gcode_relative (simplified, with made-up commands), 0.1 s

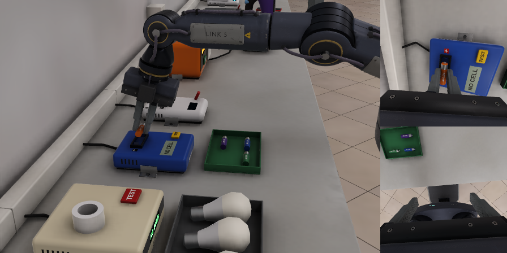R 376 -34 286, 0 0 -100, 0 -100 0, 110. L 746 201 80, 25 0 -97, -97 0 -25, 13. Camera 504 1095 492, 14 -90 -41, -99 -15 0

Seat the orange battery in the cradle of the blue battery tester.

T1 G91 G1 X0.4 Y0.0 Z-0.1
T2 G91 G1 X0.7 Y-0.4 Z-3.5 A0.0 B0.0 C0.0 S0.0
